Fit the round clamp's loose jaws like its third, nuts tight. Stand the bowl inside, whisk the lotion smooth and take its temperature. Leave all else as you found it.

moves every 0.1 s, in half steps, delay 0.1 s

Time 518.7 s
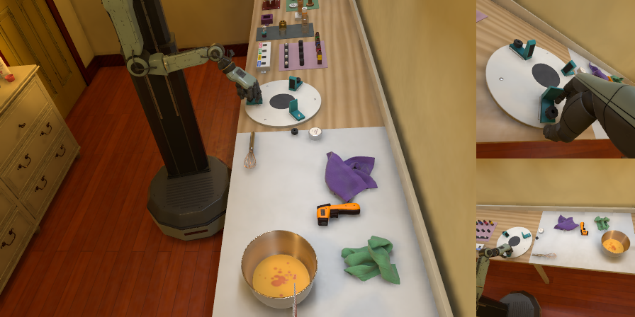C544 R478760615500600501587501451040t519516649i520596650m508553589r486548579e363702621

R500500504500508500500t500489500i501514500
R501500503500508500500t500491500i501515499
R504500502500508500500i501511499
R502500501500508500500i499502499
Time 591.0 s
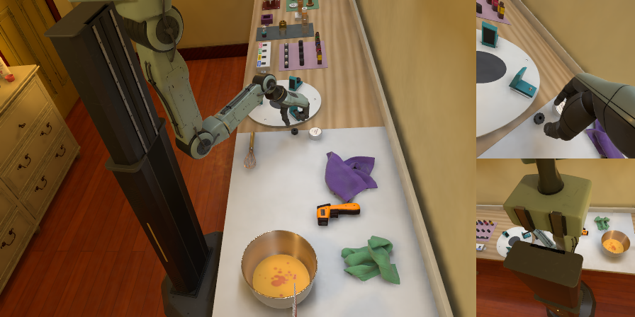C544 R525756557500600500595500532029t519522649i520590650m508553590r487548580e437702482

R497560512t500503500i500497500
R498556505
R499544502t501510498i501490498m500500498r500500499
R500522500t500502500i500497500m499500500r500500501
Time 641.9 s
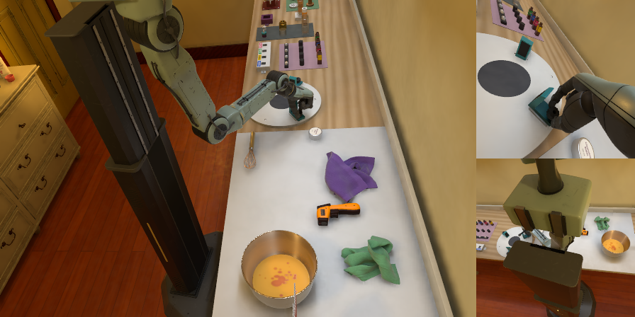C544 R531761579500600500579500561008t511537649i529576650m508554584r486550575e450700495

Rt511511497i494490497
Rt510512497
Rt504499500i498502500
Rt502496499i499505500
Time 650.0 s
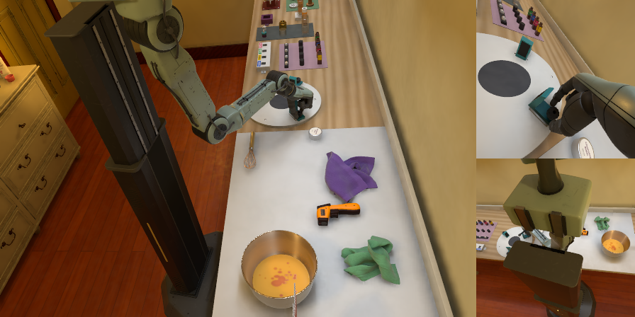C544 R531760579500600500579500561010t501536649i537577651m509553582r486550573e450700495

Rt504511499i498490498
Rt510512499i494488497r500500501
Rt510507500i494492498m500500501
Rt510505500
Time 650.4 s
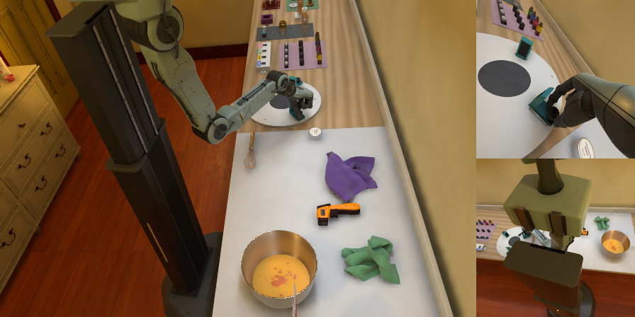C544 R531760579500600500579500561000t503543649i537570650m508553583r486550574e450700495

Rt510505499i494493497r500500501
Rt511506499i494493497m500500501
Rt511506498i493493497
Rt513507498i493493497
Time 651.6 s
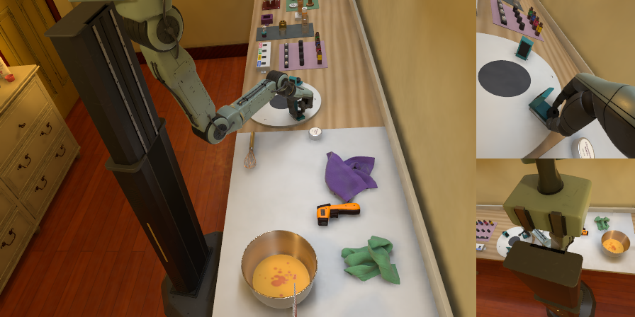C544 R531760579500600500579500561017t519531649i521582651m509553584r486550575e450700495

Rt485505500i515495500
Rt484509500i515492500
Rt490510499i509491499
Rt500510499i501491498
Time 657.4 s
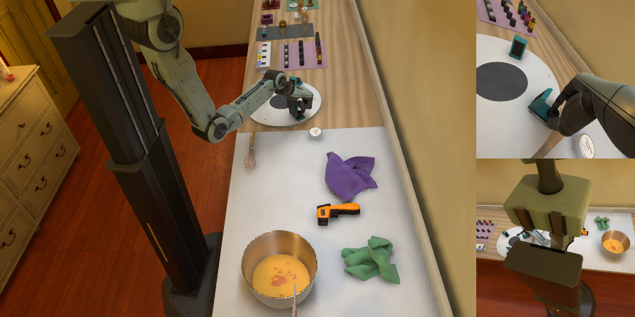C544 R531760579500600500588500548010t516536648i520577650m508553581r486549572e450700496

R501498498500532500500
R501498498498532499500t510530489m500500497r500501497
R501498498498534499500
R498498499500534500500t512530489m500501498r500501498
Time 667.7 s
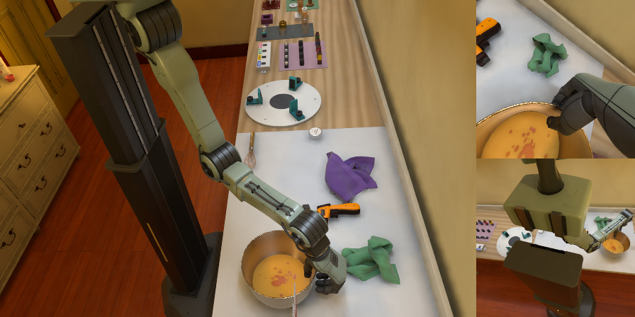C544 R522755384459591508589542482013t520538648i527571650m505570650r484569646e462693445

Rt500503500i500495500m500495500r500494500
Rt500503500i500495500m500495500r500495500
Rt500504500i500495500m500495500
Ri500495500m500496500
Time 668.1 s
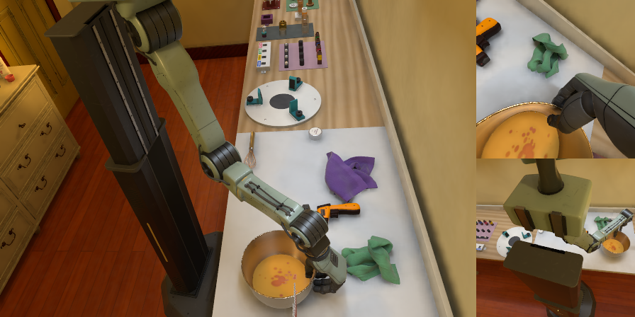C544 R522755384459591508589542482004t520542648i527565650m505564650r484563646e462693445

Rt500504501i500499500m500499500
Rt500506498i500496498m500498498r500498500
Rt502518494i499490496m501495497r500496500
R500500500t503528488i499483493m501491496
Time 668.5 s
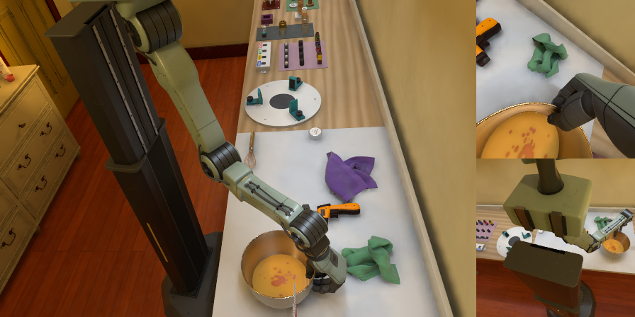C544 R522755384459591508589542482000t520544648i527564650m505563650r483561646e462693445

Rt503528487i499482492m501490495
Rt503529488i499482492
hold
hold
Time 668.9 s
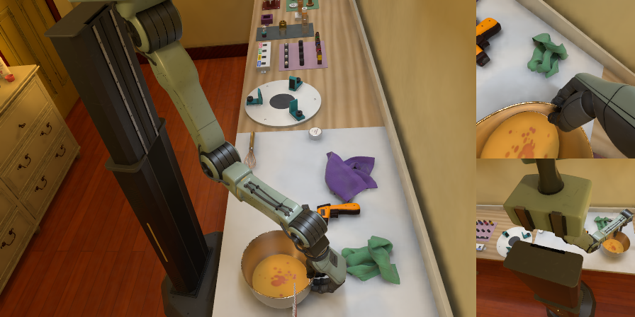C544 R522755384459591508589542482000t521545648i529563650m506563649r484559646e462693445

hold
hold
hold
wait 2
R502468501
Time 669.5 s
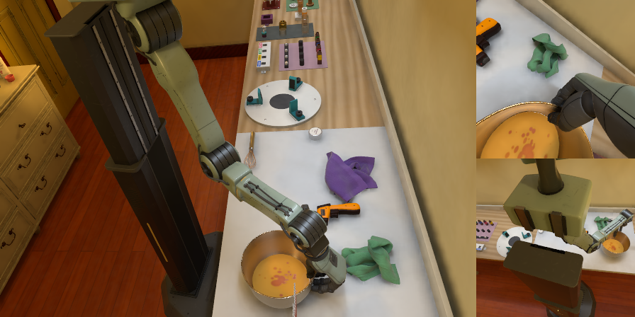C544 R522755384459591508589541482000t521545648i529563650m506563649r484559646e462693446

R502438501
R505414509
R505406524
R513410549502502505500
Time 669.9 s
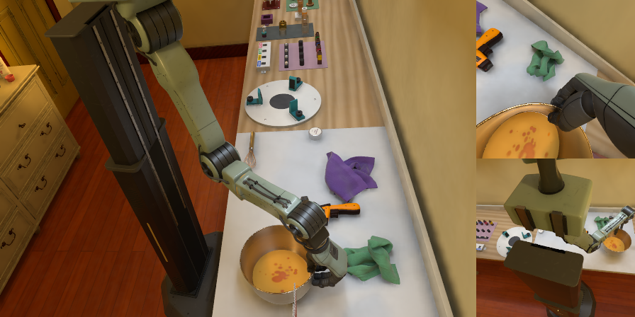C544 R523741385461592508590540482000t521546648i529563650m506564650r484558646e462693446

R520428574
R525458594501502507500
R527482603501504507500
R528494606
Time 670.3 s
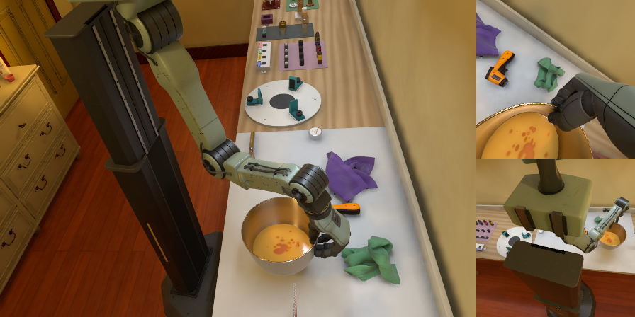C544 R527729402460591508589540481000t521546648i529563650m506564650r484558646e462696454

R528496606504502506500
R526498605504502506500
R527498603502504505500
R526498605t503528488i497481491m500489495
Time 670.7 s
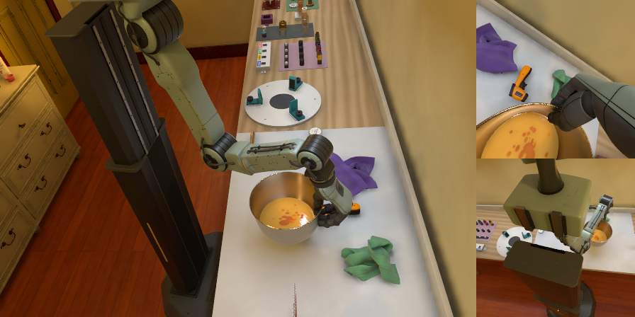C544 R533729425460591509589541479000t521546648i529563650m506564650r484558646e460698464

R526496605502502505500
R526498605504502506500
R526496605505504504500
R522498604
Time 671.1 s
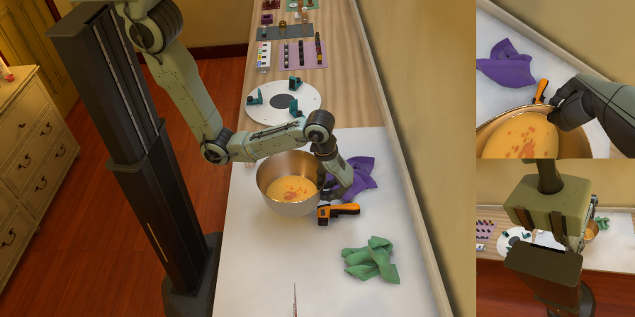C544 R538729449459591510588542477000t523545648i533562650m504564650r484559646e459699471

R520498605502502505500
R519496606502502505500i492481491
R516496608502504505500
R515496607
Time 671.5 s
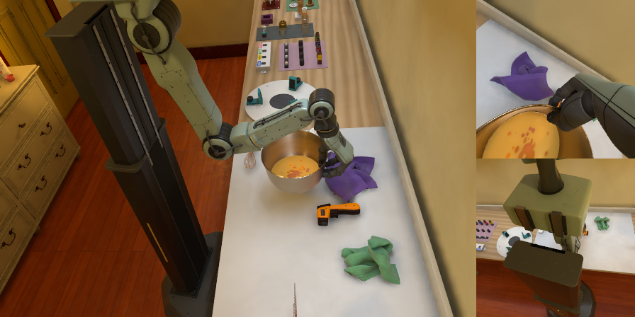C544 R542730473459591511587542475000t523545648i535561650m504564650r484559646e460699477

R513496606505502504500i490480490m502488494r501495497
R511496605505504504500
R511496605
R508494606502502505500i495479490r500499500
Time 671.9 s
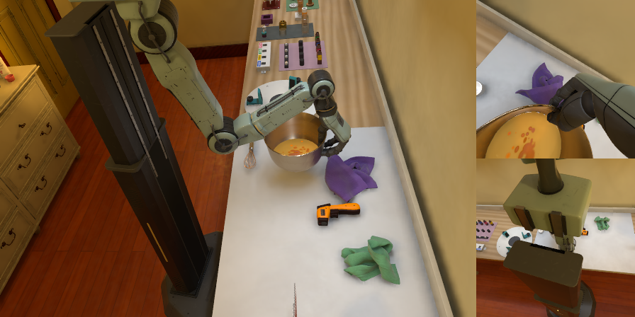C544 R545730499459591512586542473000t521545648i530563650m505562649r484555644e463698483

R506494607502502505500i496480491m501490496
R503492608503504503500r500499500
R501488607
R499484607504502506500
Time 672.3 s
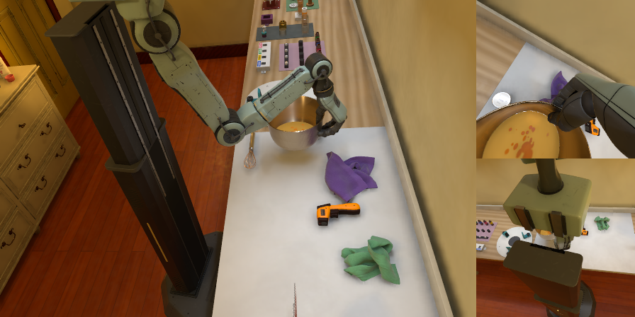C544 R546729520460591512586542471000t521545648i528563650m506562650r484555644e467696491

R497484606504504506500
R496484605
R495484607
R493486606505502504500
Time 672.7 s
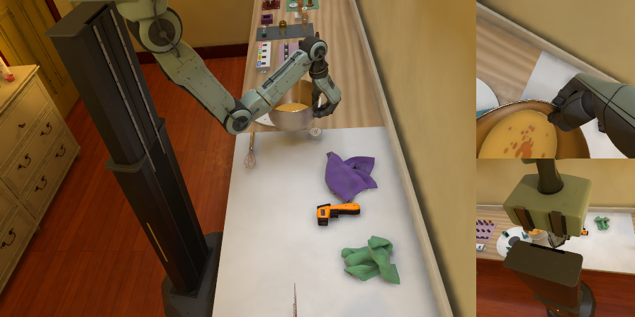C544 R545727544459590513585543470000t521545648i528563650m506562650r484554644e472692502

R491488605503504503500
R491492605503504503500
R490492607
R491494605505502504500
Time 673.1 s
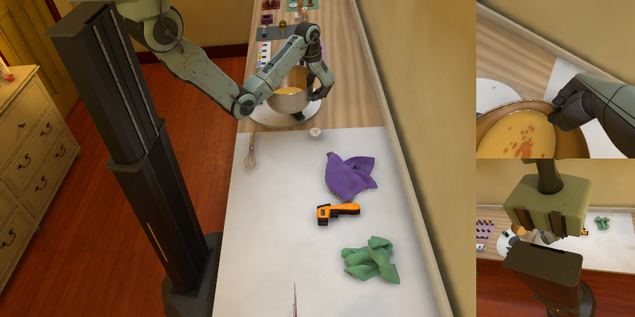C544 R543726568459590514584543468000t521545648i528563650m506562650r484554644e476686515

R491496605505504504500
R491502605
R490508603503502503500
R494508585
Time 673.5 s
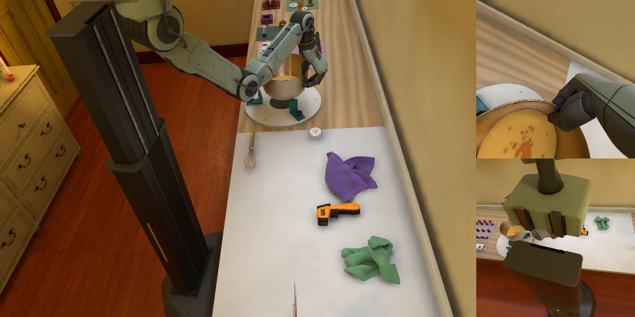C544 R540727592459590515584543466000t521545648i528563650m506562650r484554644e479677529

R495504561505502504500
R500498530
hold
R502494496
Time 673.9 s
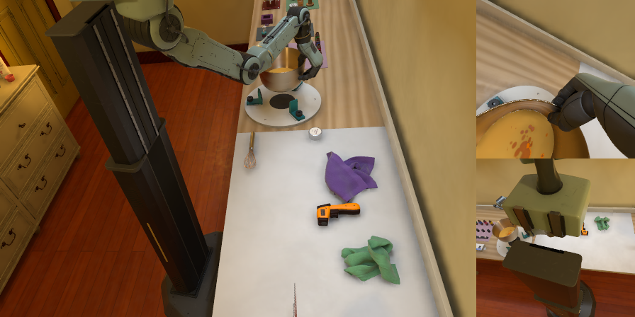C544 R539729604459590516583544466000t521545648i528564650m506562650r484554644e481672535

hold
hold
hold
R499496497504500506500
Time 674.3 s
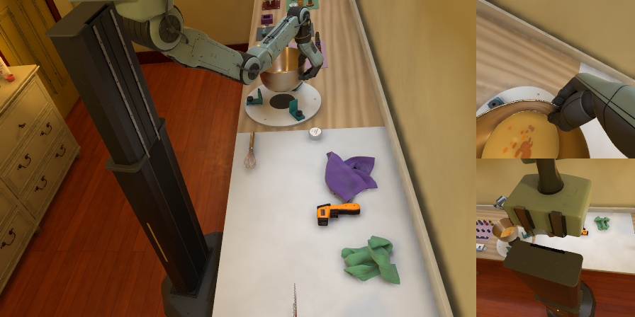C544 R539729604459590516583544466000t521545648i528563650m506562650r484554644e481672535

hold
hold
hold
hold
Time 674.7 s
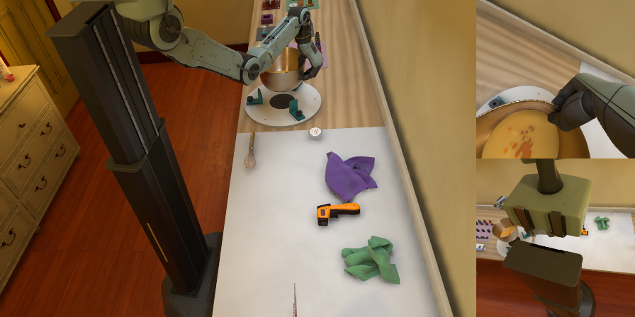C544 R539729603459589517583545466000t521545648i528563650m506562650r484554644e481672534

R501494498502500505500
R498506495
R493524491502500501500
R490540487
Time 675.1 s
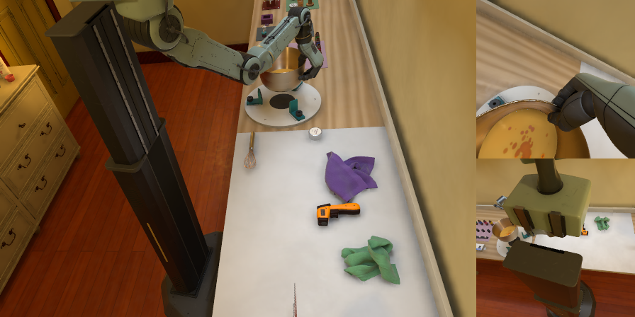C544 R539730603458589517583545466000t521545648i528563650m506562650r484554644e480673533

R493548491
R497550497501500503500
R499552497
R498544499t501528488r500501500
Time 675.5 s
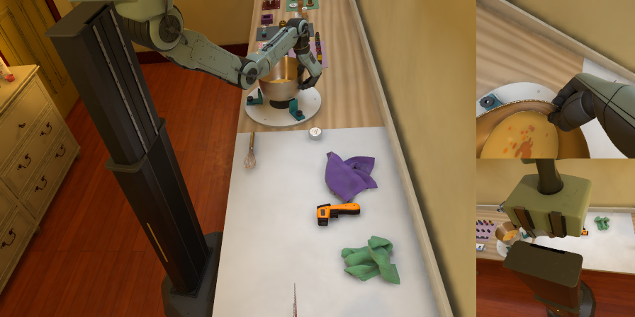C544 R538742602460590516584543466000t521545648i528563650m506562650r484554644e479675532

R499530497
R501518498
R501514498
R501508498
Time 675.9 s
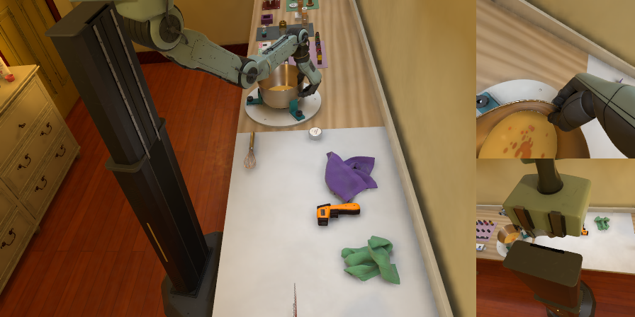C544 R538750601460590516584543466000t521545648i528563650m506562650r484555644e479674533

R498502499
hold
hold
R501496498
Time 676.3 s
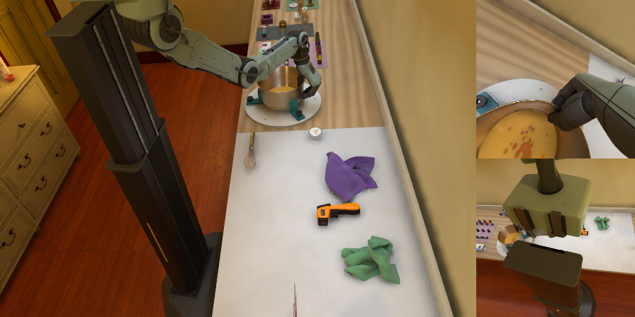C544 R538751602460590516584543466000t521545648i528563650m506562650r484555644e479674533

R501496498
hold
hold
R501498498
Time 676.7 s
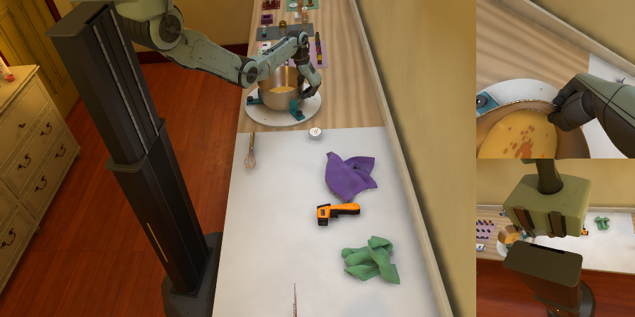C544 R538751602460590516583543466000t521545648i528563650m506562650r484555644e479674533

R501500498
hold
hold
R498502499500500500500t501522492i499485494m500494497
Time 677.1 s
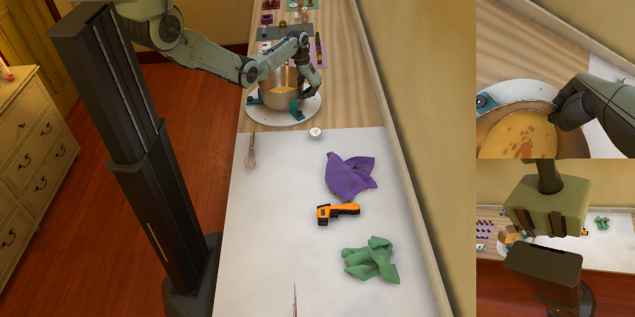C544 R538751601460590516583543466000t521545648i528563650m506562650r484555644e479674533

Rt500508498i499495498m500498499
Rt500499500i500501500m500501500
Rr500501500
Ri500501500m500501500r500502500
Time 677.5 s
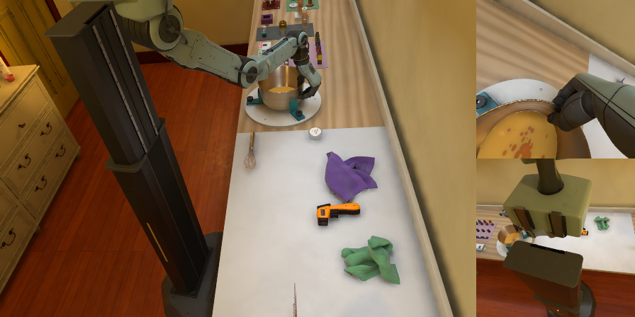C544 R538751601460590516584543466001t521543649i528564650m506562650r484555644e479674533

Rt500500499i500501500m500501500r500502500
Rt500499499i500503500m500504500r500504500
Rt500494500i500509500m500509500r500509501
Rt499489500i499513499m500513500r500515501
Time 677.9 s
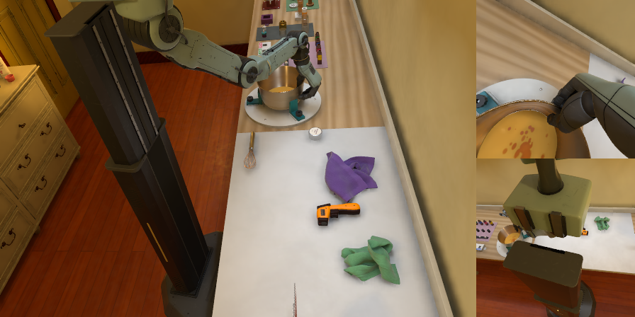C544 R538751601460590516583543466005t521541648i528566650m506565650r484558644e479674533

Rt499488501i499513500m500513500r500518501
Rt499490500i500510500m500511500r500512500
Rt500495500r500512501
Rt500499500
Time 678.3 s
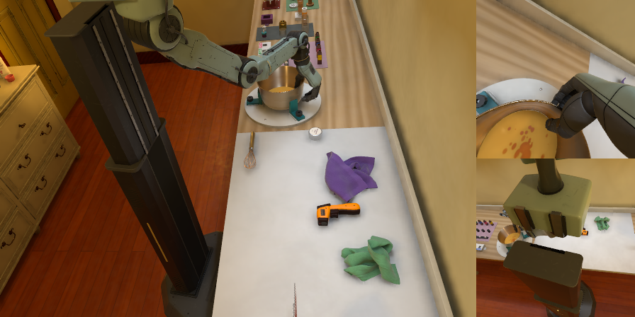C544 R538751601460590516583543466033t519528648i527581650m506581650r484577645e479674533

Rt500502500
hold
hold
R500472500
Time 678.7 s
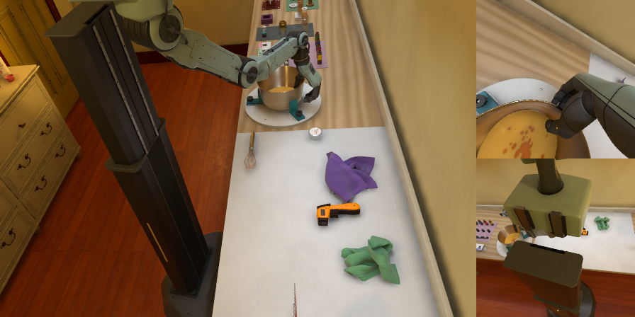C544 R538751601460590516583543466034t520530648i528583650m506582650r484583646e479674533

R500440500
R500418500
R495410496t500498500i500502500m500502500r500502500
R481416488498496495500t500496500i500504500m500504500r500504500
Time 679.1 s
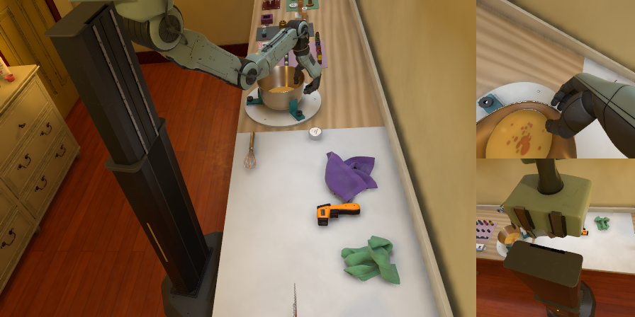C544 R537733601461591517584542466035t519529648i528584650m506583650r484584646e478675532

R466432479495492491500
R445460465493488486500
R430488454492486483500
R421506446493484482500
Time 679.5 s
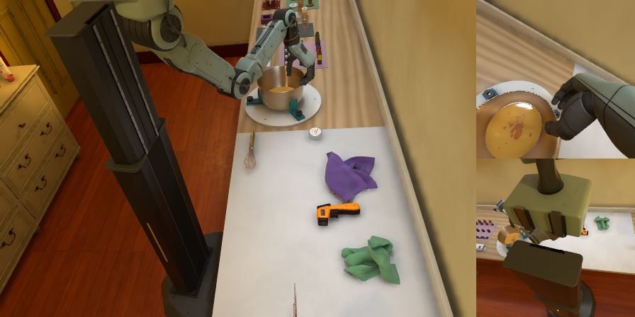C544 R527726594469595510590532471041t519526648i528587650m506586650r484587646e468685525

R415512439493482482500
R411518433493482482500
R411522429495482482500
R413526425496480485500
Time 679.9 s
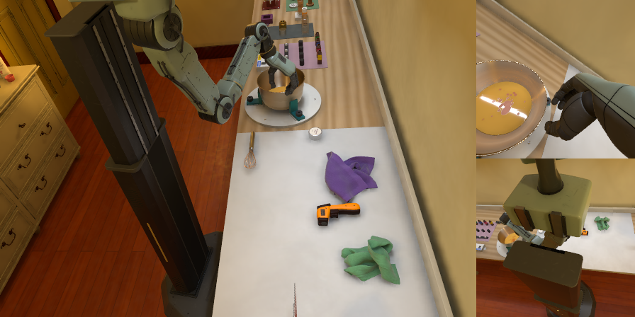C544 R509729580483599504597517483041t519526648i528587650m506586650r484587646e450697507

R414528423497482486500
R414528421497482486500
R414530421497482488500
R415532424498482488500
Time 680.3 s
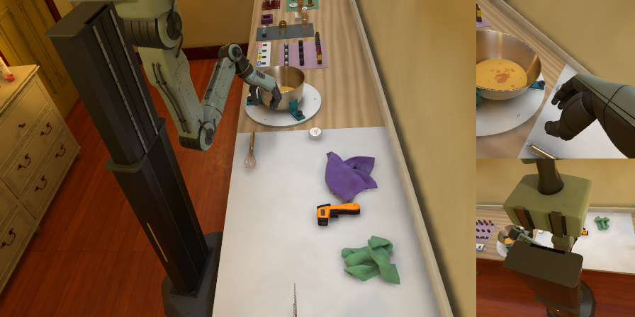C544 R491735562495600500600505496041t519526648i528587650m506586650r484587646e435702482

R429538437500486489500
R460546461498492495500
R485544485498496499500
R496526498
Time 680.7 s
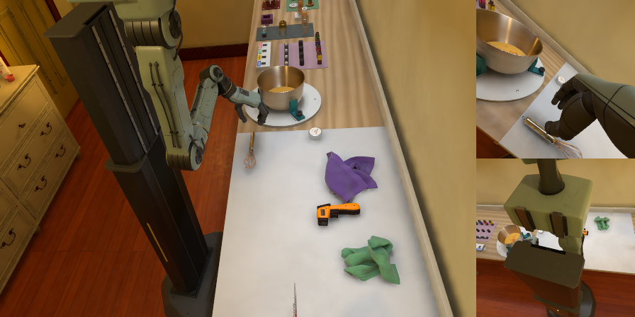C544 R481745553500600500600500504041t519526648i528587650m506586650r484587646e431701465

hold
hold
hold
hold
